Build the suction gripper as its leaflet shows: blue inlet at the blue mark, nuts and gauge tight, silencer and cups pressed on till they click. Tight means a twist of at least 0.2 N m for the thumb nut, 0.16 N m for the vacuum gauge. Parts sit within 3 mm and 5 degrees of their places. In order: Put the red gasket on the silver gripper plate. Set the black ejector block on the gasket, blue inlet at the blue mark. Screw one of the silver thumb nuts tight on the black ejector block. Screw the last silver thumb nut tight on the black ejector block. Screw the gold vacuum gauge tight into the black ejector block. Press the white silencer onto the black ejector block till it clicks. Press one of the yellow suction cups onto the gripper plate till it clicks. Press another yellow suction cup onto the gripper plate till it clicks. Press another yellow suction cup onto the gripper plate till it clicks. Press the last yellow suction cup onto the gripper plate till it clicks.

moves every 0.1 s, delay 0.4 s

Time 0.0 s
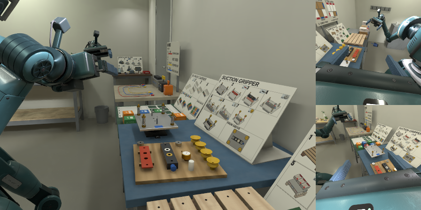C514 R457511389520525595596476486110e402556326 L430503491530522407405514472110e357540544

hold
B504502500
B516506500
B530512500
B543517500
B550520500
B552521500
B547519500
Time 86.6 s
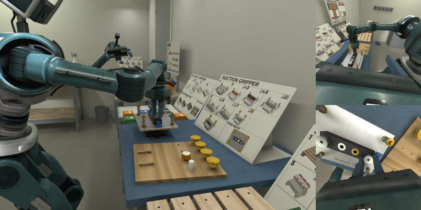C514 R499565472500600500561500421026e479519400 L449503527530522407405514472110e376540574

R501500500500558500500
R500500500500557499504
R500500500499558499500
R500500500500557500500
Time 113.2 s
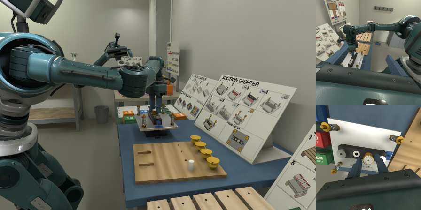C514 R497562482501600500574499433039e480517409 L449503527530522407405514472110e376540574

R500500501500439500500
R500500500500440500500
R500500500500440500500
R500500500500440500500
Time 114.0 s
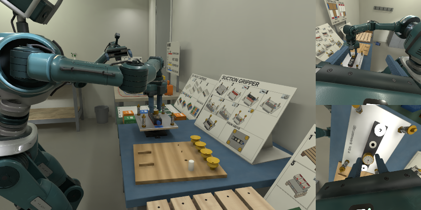C514 R497562482501600500550499587039e481514409 L449503527530522407405514472110e376540574

R500500500500439500500
R500500500500440500500
R501500500500454500486
R500500500500477500500
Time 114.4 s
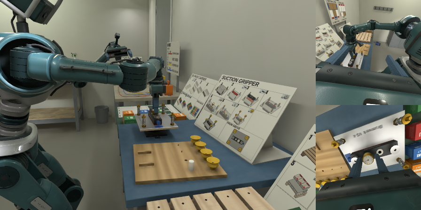C514 R497562482501600500464500593039e481512409 L449503527530522407405514472110e376540574

R500500500500494500500
hold
R500500499500513500500
R500500499500537500493
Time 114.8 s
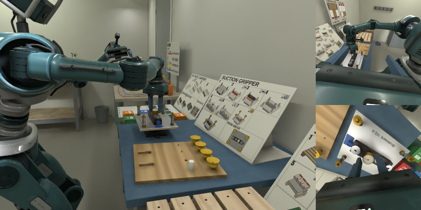C514 R497562483501600500410500544032e481512409 L449503527530522407405514472110e376540574

R500500499500554500504
R500500500500560500500
R500500500500561500500
R500500500500560500500
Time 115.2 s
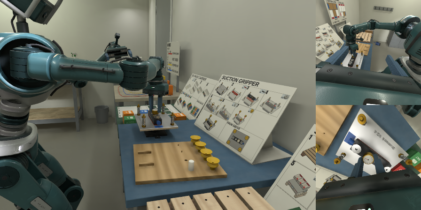C514 R497562483501600501416500555030e481512409 L449503527530522407405514472110e376540574

R500500500500560500500
R499500500500561500500
R499500500500561500500
R500500501500561500500
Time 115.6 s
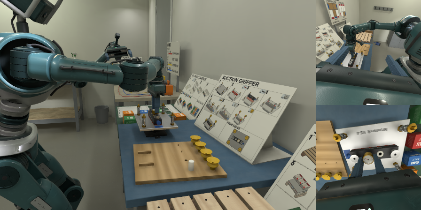C514 R497562482501600501499499600030e481513409 L449503527530522407405514472110e376540574

R500500501500560500500
R500500501500560500500
R500500501500561500500
R500500501500561500500
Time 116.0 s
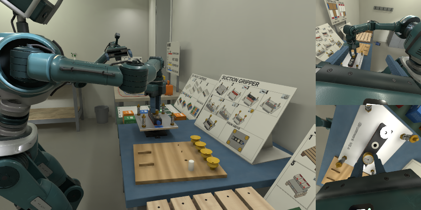C514 R497562482501600500570499571030e480514409 L450503527530522407405514472110e376540574

R500500501500560500500
R501500501500560500500
R501500501500561499500
R501500501500561499500
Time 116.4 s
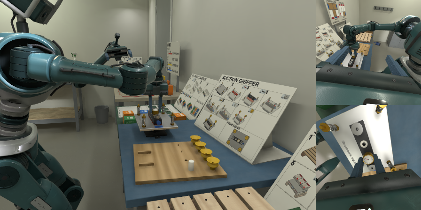C514 R497562482501600500600499490030e480516409 L449503527530522407405514472110e376540574

R501500501500561499500
R501500501500560499500
R501500501500560499500
R501500500500560499500
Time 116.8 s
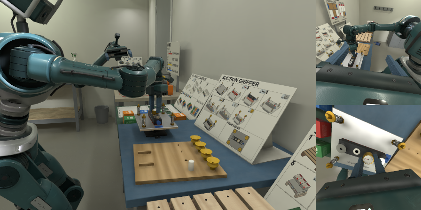C514 R496562482500600500555500416030e480518409 L449503527530522407405514472110e376540574

R501500500500561499500
R501500500500561500500
R501500500500561500500
R501500500500560500500
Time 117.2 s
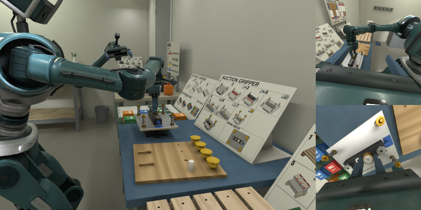C514 R496562482501600501470501405030e480520410 L449503527530522407405514472110e376540574

R501500500500548500500
R501500499500524500500
hold
hold
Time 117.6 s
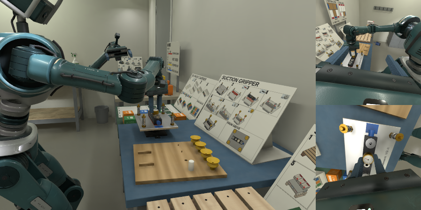C514 R496562483501600501407501463030e479523410 L449503527530522407405514472110e376540574

R500500499499500500514
R500500500499500500509
hold
hold
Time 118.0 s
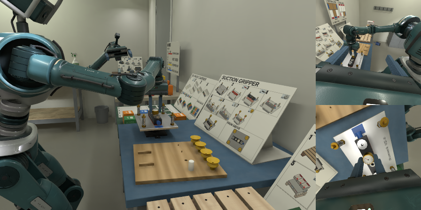C514 R497562483501600501400501495030e479523410 L449503527530522407405514472110e376540574

R500500500500496500500
R500500500500477500500
R500500500500457500500
R500500500500447500500
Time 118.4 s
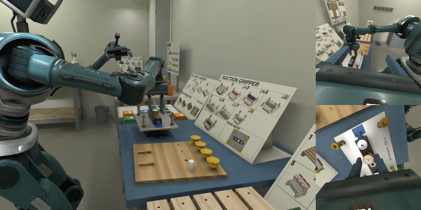C514 R497562482501600500400501495039e479523411 L449503527530522407405514472110e376540574

R500500499500446500500
R500499500500445500500
R500500500500445501500
R500500500500445501500
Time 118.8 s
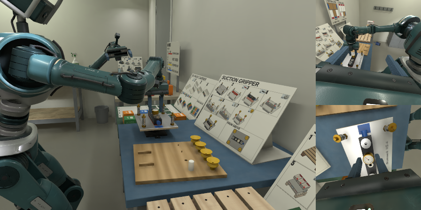C514 R497562483501600500411501454039e479522410 L449503527530522407405514472110e376540574

R500500500500446500500
R500500500501445500500
R500500500501445500500
R500500500500446500500
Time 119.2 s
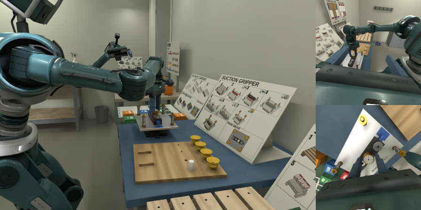C514 R497562482501600500472500404039e480519410 L449503527530522407405514472110e376540574

R500500500500449500485
R500500500500468500500
R500500500500488500500
R500500500500498500500
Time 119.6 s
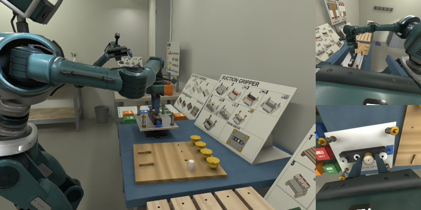C514 R497562482501600501550500413039e480517409 L449503527530522407405514472110e376540574

R500500500500503500500
R500500500500521500492
R500500500500541500500
R500500500500550500500
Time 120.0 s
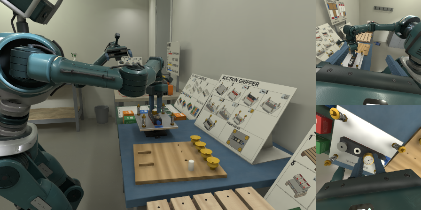C514 R497562482501600501579500439030e480517409 L449503527530522407405514472110e376540574

R500500500500552500500
R500500500500552500500
R500500500500552500500
R500500500500552500500
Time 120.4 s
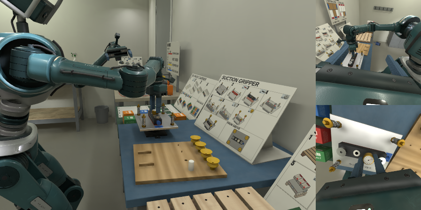C514 R497562482501600501549500413030e480518409 L449503527530522407405514472110e376540574

R500500500500552500500
R500500501500552500500
R500500501500552500500
R500500501500553500500
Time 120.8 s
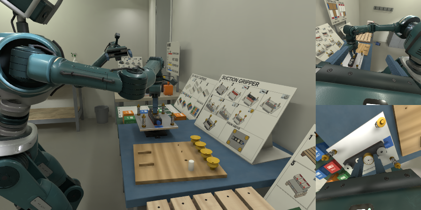C514 R497562482501600501475501403030e480520409 L449503527530522407405514472110e376540574

R501500500500551500500
R501500500500533500500
hold
hold
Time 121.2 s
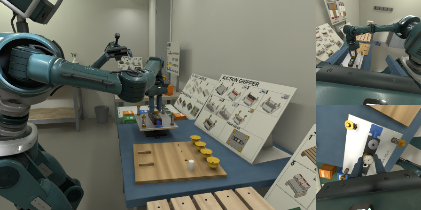C514 R497562482501600500416501446031e479522410 L449503527530522407405514472110e376540574

hold
R500500500500501500515
R500500500500501500509
hold
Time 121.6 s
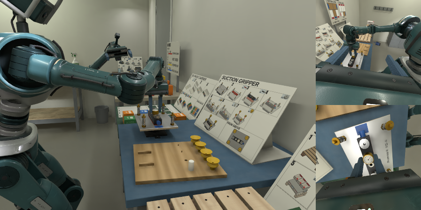C514 R497562482501600501402501481030e479523410 L449503527530522407405514472110e376540574

hold
hold
hold
R500496500
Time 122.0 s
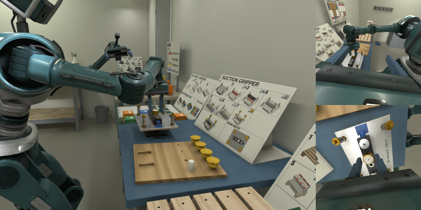C514 R497562482501600501402501482039e479523410 L449503527530522407405514472110e376540574

R500491500
R501484499
R502479496499498500500
R505478486497493499500e504479492
R510483473495487498500e504473480
R516491457493479497500e502470467
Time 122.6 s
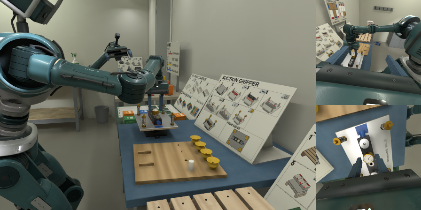C514 R497560482501600500402501482039e479521411 L449503527530522407405514472110e376540574

R520499445492473497491e498476458
R522505439491470496500e494488455
R522509437491469495500e490495453
R522511437491469493500
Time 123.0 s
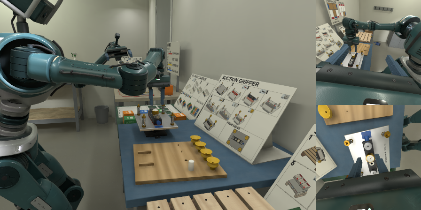C514 R500552474504600495405502468039e481511403 L449503527530522407405514472110e376540574

R523512438492469492500
R522514440494470492500
R521516440495470491500
R520518442496471490500
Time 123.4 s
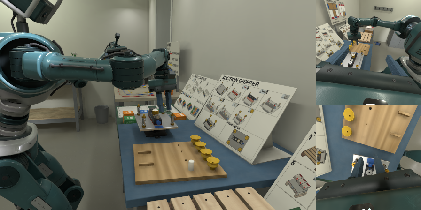C514 R510554448515598486429501430030e477507382 L449503527530522407405514472110e376540574

R520520444497472491500
R518523449497474491500
R515524457498479492500
R510520472499486495500
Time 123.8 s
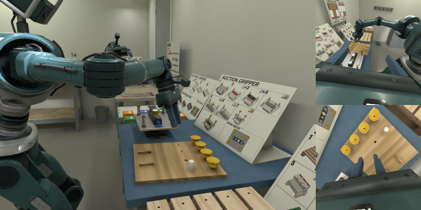C514 R519560423534593489466501406030e464508359 L449503527530522407405514472110e376540574

R506515484500492497500
R503507494
hold
R500500501500500500500
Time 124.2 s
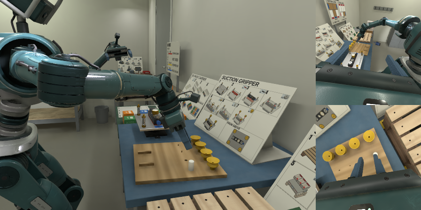C514 R527570402547588500499500400030e452508347 L449503527530522407405514472110e376540574

hold
hold
R500500500
R500502500
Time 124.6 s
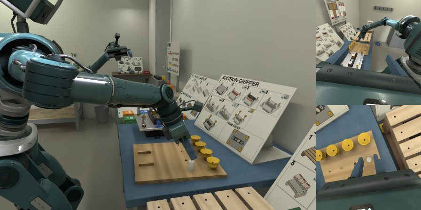C514 R528573400549587502504500400030e451508346 L449503527530522407405514472110e376540574

R500506500
R500512500
R500517500
R500516501
R500512500
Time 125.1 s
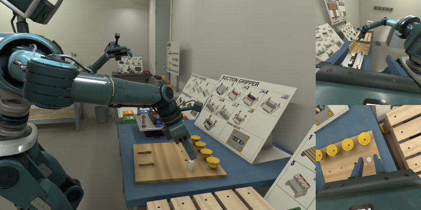C514 R528574400549587502504500400030e451509346 L449503527530522407405514472110e376540574

R500507500
hold
R500500500
R500500500500500500482
